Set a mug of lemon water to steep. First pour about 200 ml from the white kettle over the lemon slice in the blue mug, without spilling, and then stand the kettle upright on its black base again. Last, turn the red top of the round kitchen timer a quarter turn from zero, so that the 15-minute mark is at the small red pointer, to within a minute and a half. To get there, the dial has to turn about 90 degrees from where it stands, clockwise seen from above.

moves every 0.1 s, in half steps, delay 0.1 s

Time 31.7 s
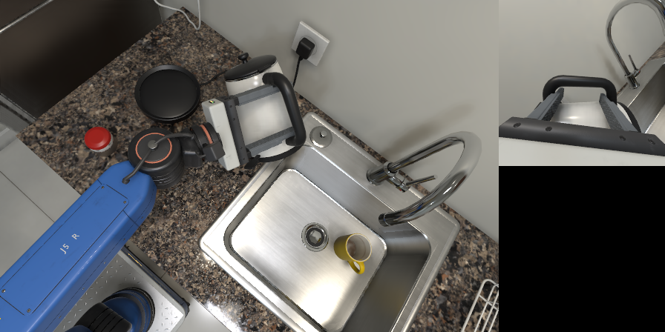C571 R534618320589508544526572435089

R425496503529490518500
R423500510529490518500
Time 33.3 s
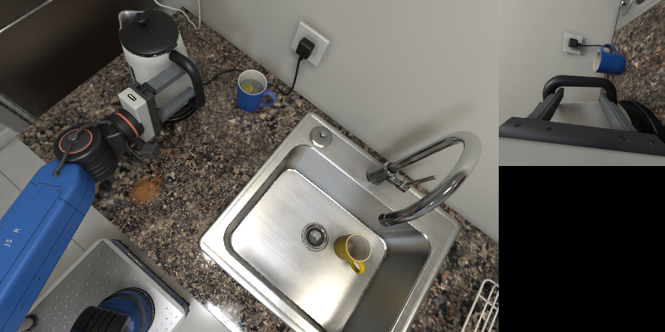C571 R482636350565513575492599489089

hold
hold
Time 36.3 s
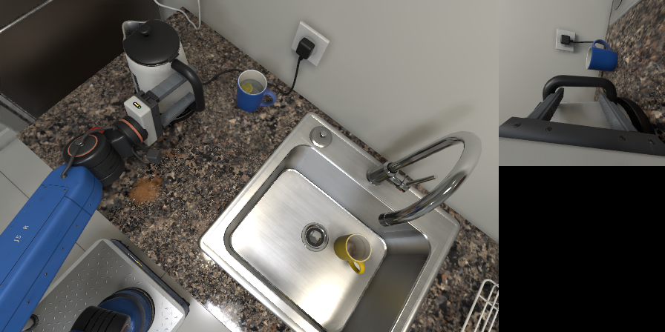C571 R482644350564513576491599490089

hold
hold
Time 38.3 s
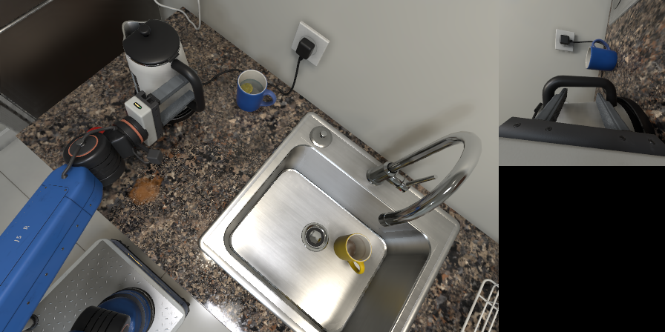C571 R482644350564514576490599491072

R480488475
R474484465499502502500
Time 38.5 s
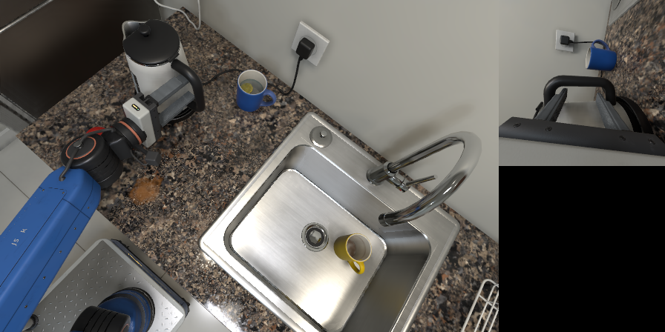C571 R481643348564514576490599491072

R469484457499506506500
R462480449502512513500
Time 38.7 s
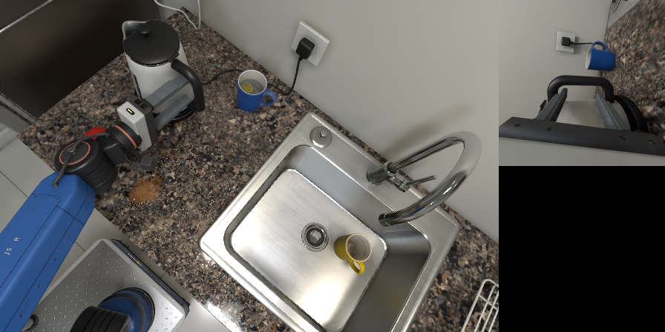C571 R479642345564514575489599491072

R459482447503516520500
R454484447504520530500
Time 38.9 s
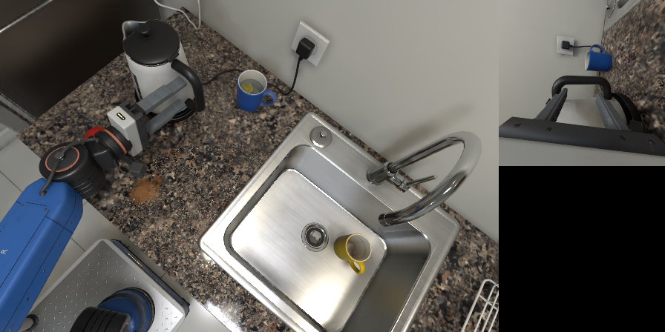C571 R475641340566516573485599492072

R450490451503524539500
R446494458503528548500
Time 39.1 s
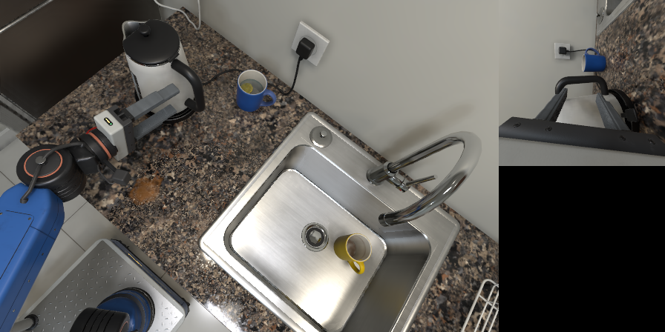C571 R471639335569521569476597495072

R442500465501532556500
R439504475498534561500
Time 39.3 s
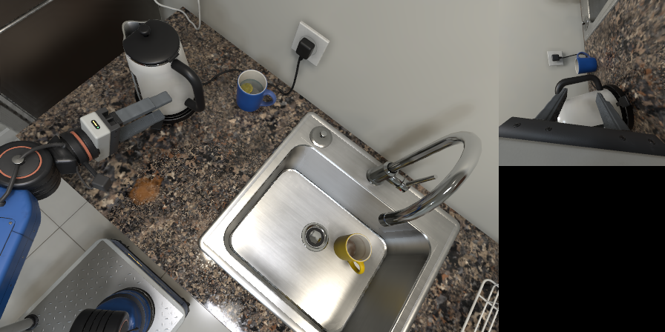C571 R466639330571531563460592499072

R433508481496534564500
R428510485493532565500
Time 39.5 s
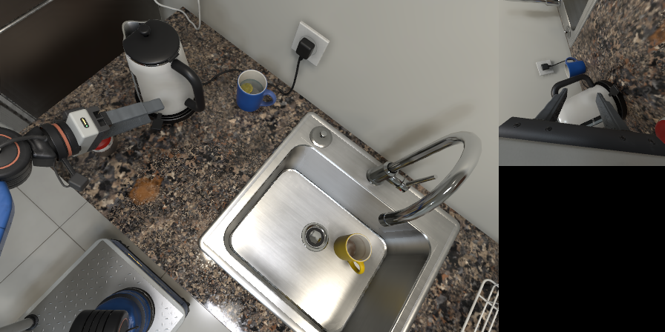C571 R460639327570546555442582504072

R427510487491530566500
R424514489487530564500
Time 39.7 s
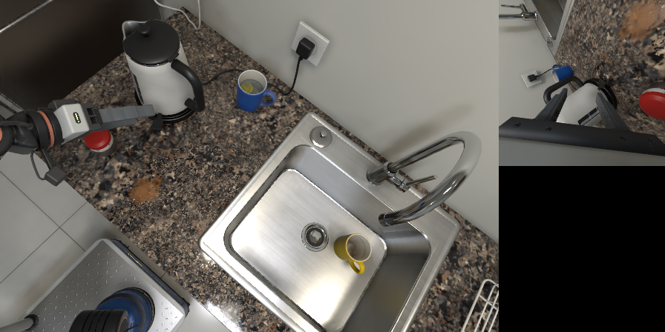C571 R453641325563562546426567510072

R423516491483530564500
R423518491477528561500
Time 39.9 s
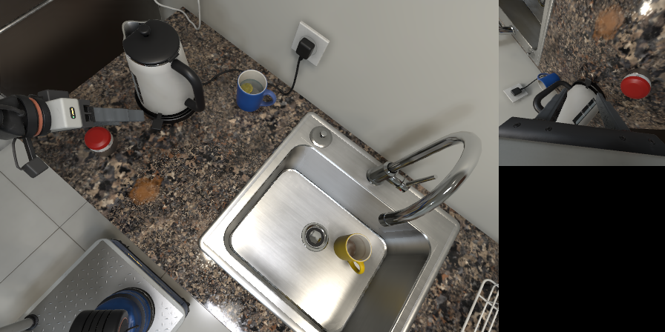C571 R446642324552577538415550516072

R428520489474528559500
R437522490475524553500
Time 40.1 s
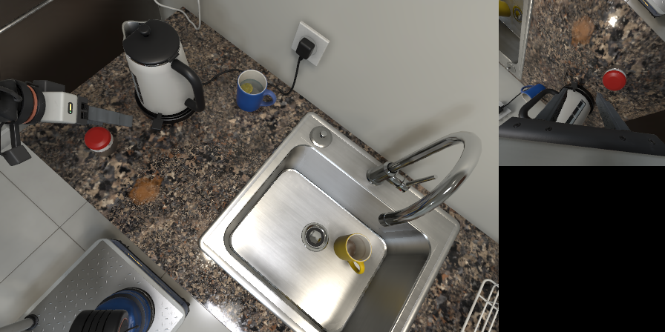C571 R438644323537589528408532521072

R446520490475522545500
R457516492478518536500
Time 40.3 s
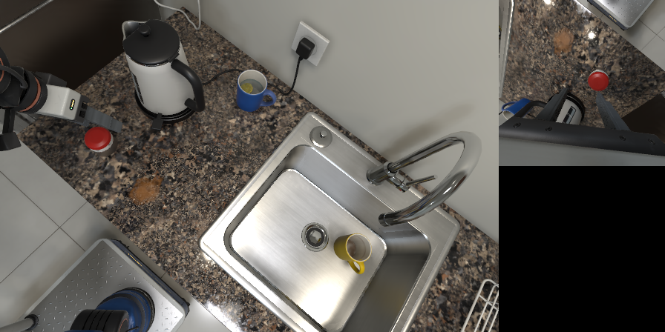C571 R431647322522596517405517527072

R465514492480514528500
R478510494486508520500
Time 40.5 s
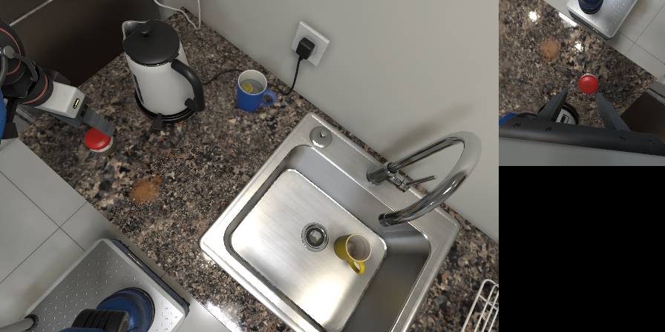C571 R426649321510599508405507532072

R486506497490506513500
R492502498
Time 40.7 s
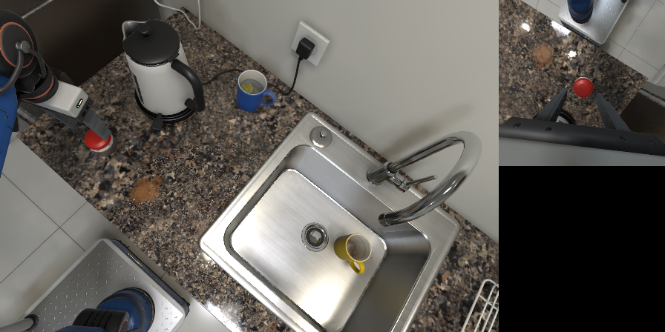C571 R424650320503600503406502534072

hold
hold
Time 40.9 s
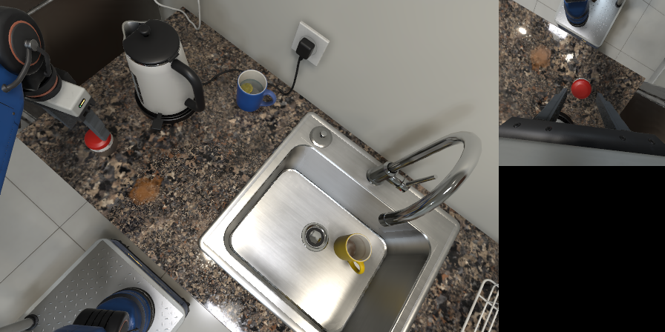C571 R423651320500600500407500536072

hold
hold
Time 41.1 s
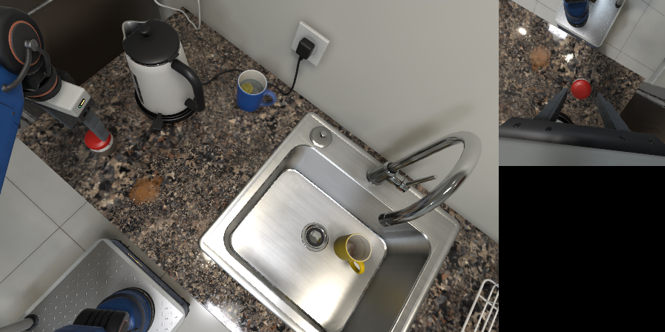C571 R423651320500600500407500536072

hold
R501506498500500500509
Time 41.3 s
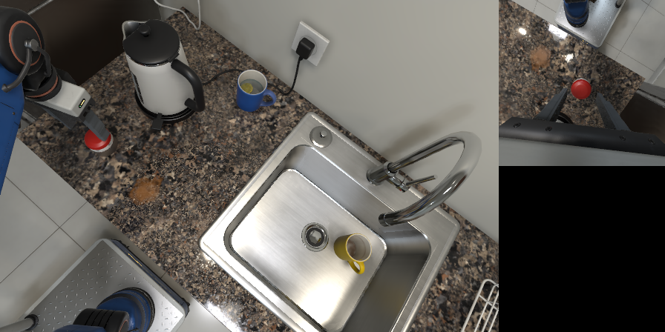C571 R423651320500600500407500536072

R501516498
R501530498
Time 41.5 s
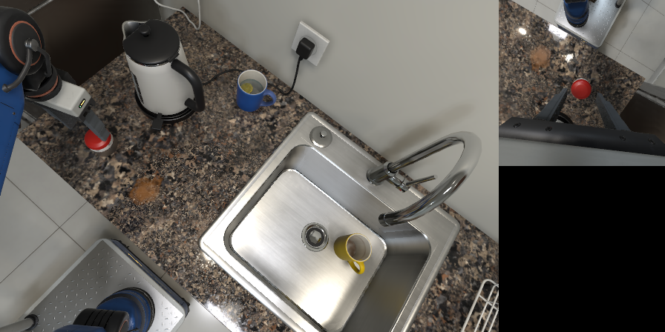C571 R423651320500600500407500536072

R501538498
R501540498
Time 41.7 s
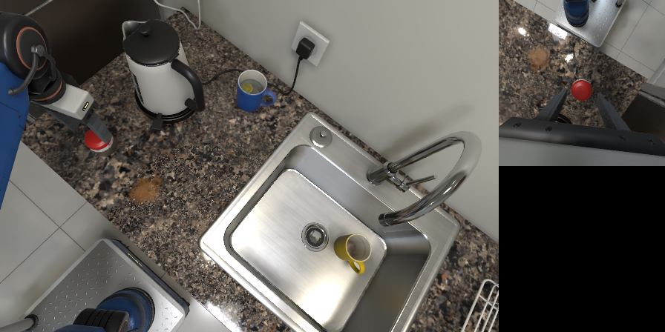C571 R423654320500600500407500536081

R499534497
R499524497
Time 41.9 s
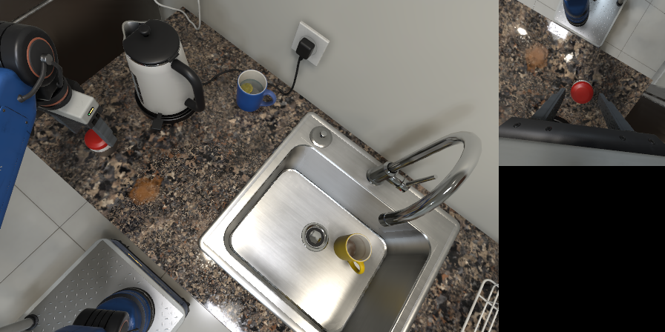C571 R423659320500600500407500536081

R498514499
R498504499
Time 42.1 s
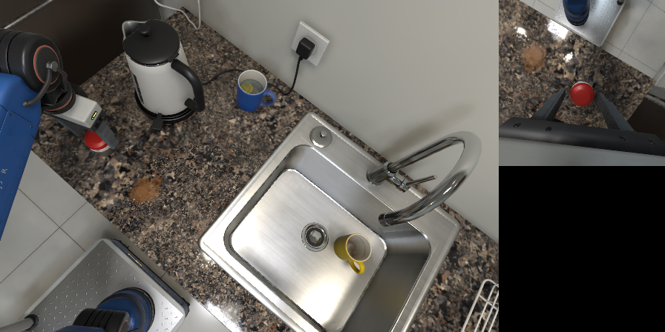C571 R423662320500600500407500536081

R498500499
hold
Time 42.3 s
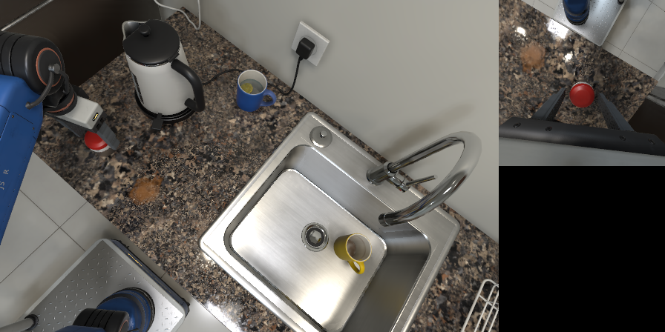C571 R423663320500600500407500536081

hold
R498496499500500500460
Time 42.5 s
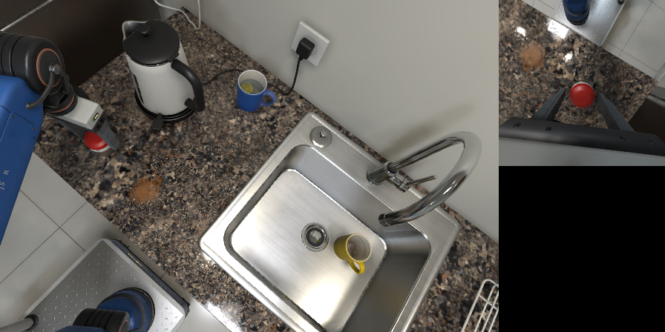C571 R424663320500600500407500536081

hold
hold
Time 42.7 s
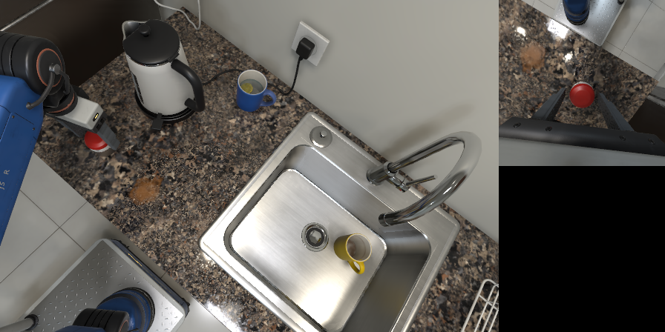C571 R424663320500600500407500536081

hold
hold
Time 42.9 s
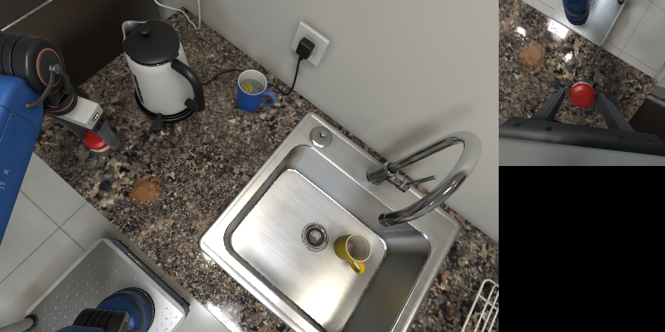C571 R423663320500600500407500536081

hold
hold
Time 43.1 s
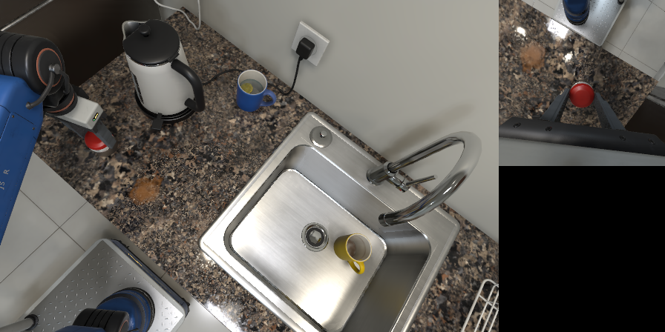C571 R423663320500600500407500536061

hold
R498500499
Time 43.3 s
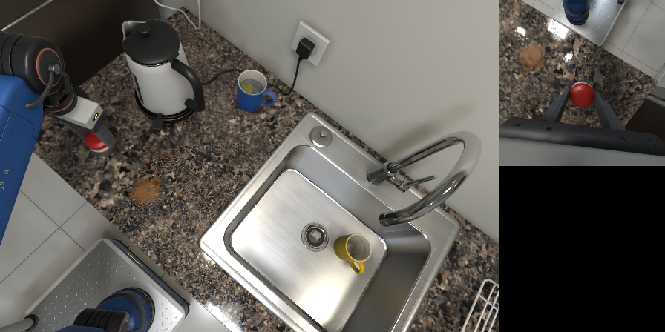C571 R423663320500600500407500536061

R498504499
R498506499500504500500
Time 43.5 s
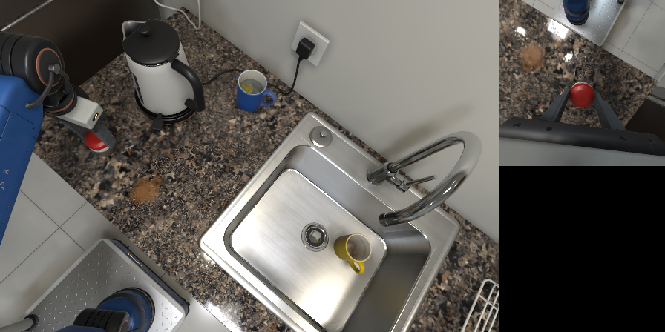C571 R423663320500600500407500536061

R498508499500514500500
R498508499500530500500
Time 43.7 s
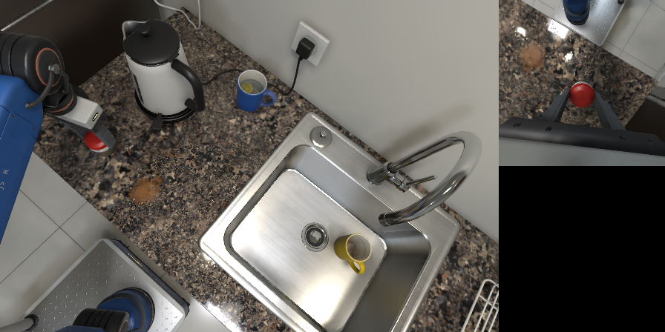C571 R423663320500600500407500536061

R498508499500548500500
R498508499500560500500
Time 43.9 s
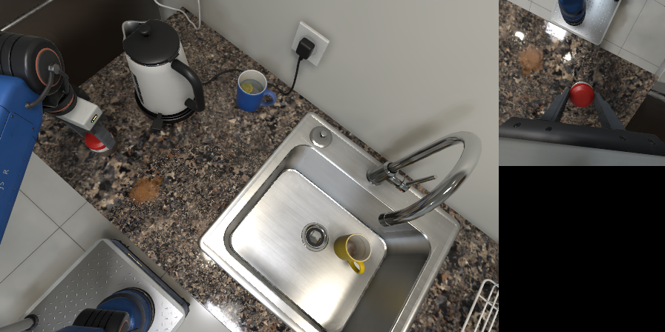C571 R423663320500600500411500545061

R498508499500568500500
R498508499500570500500
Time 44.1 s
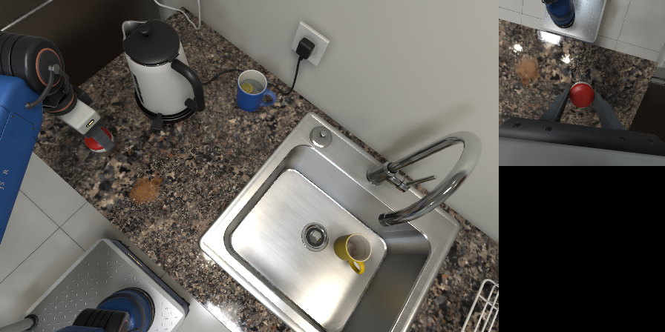C571 R423663320500600500421500562061

R498508499500572500500
R498508499500572500500
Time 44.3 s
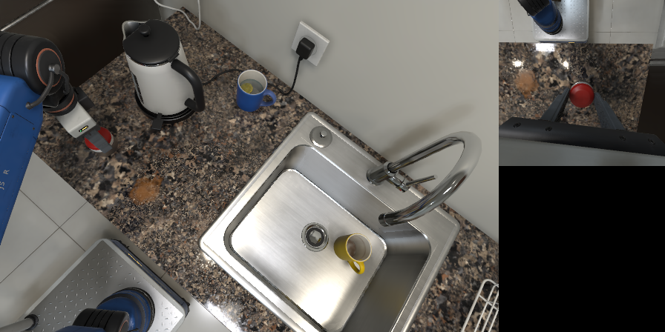C571 R423663320500600500438500579061

R498508499500572500500
R498508499498572499500
